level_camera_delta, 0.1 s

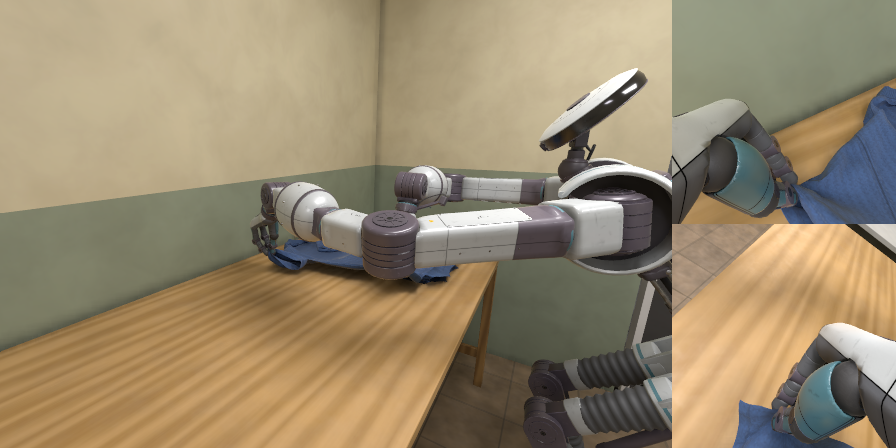R 212 375 936, 15 97 20, -56 25 -79, 0, tips 20 48 154, 28 65 156, 6 63 154. L -231 371 1110, 12 98 18, 83 0 -56, 0, tips 22 -49 154, 30 -67 156, 6 -62 153. Base. Camera 454, 0 24 97, 100 0 0

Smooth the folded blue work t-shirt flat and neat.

R498507497501500500500t503524491i501482493m501495497 L494514492502500499500t502477491i499516494m500503498 B500500500
